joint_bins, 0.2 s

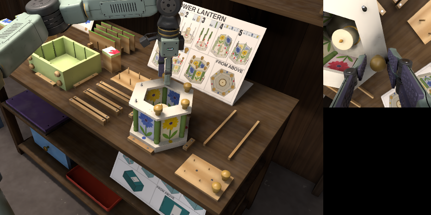R joints -4 96 80 88 85 100 162, 649 -360 164, 0 -1 -100, 93 38 0, 38. Torso joints 620. Camera -140 -526 701, 75 17 -64, 25 -97 4

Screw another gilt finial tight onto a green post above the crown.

129 132 125 126 125 131 129 80 128
